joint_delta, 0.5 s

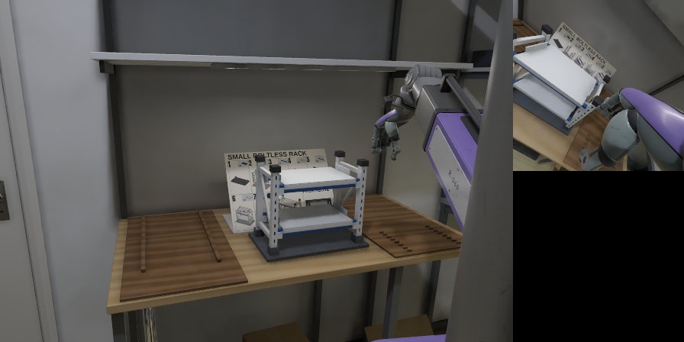R joints 12 116 96 12 -81 -18, 665 -79 341, -1 -1 -100, 99 14 -1, 71, tips 15 4 122, 21 91 123, 4 91 123, -13 92 120, -28 91 103. Torso joints 693. Base. Camera -302 411 544, 96 -12 -25, -12 -99 1

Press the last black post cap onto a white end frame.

R511513483505480493508t500496500i500503499m500503500r500504499l499503499 B500500500
